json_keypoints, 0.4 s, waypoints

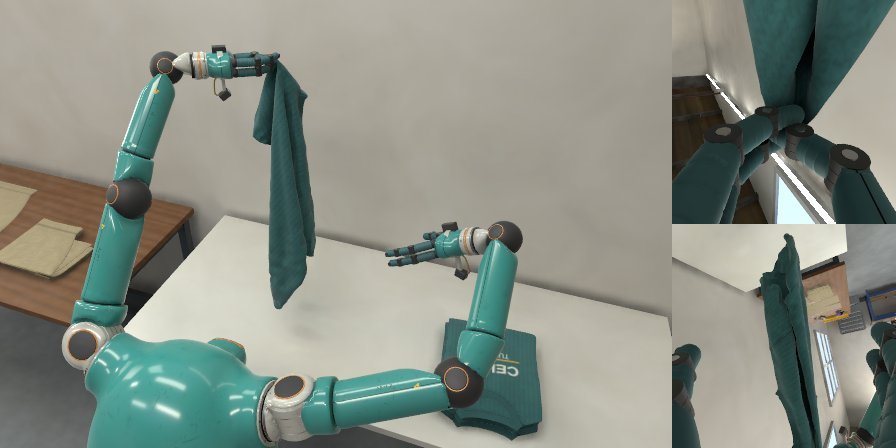R 425 -374 539, 27 81 -52, -91 39 14, 126, tips 0 -75 146, 12 74 147, -12 74 147. L 545 13 889, 52 -85 1, 85 52 0, 0, tips 0 -6 141, 12 6 143, -12 -2 147. Base. Camera -549 -499 1319, 76 24 -60, 32 -95 2
{"right": {"points": [392.7, -471.3, 601.5, 491.0, -402.2, 528.8, 358.0, -345.5, 549.6], "thumb": [0.0, -74.9, 145.6], "index": [11.5, 73.7, 146.7], "middle": [-11.5, 73.7, 146.7]}, "left": {"points": [482.4, 115.3, 888.3, 553.7, 18.3, 889.3, 536.7, 7.8, 889.3], "thumb": [0.0, -5.9, 140.8], "index": [11.5, 6.4, 143.3], "middle": [-11.5, -1.7, 147.1]}, "base": [0.0, 0.0, 0.000]}

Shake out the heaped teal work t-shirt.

{"right": {"points": [405.7, -464.1, 588.8, 491.3, -394.8, 501.5, 373.1, -330.8, 558.8], "index": [11.5, 73.6, 146.8], "middle": [-11.5, 73.6, 146.8]}, "left": {"points": [481.7, 123.5, 880.7, 545.4, 21.4, 884.0, 527.6, 12.2, 884.0], "thumb": [0.0, -22.8, 128.8], "index": [11.5, 20.9, 134.4], "middle": [-11.5, 20.1, 133.4]}, "base": [0.0, -0.1, 0.000]}
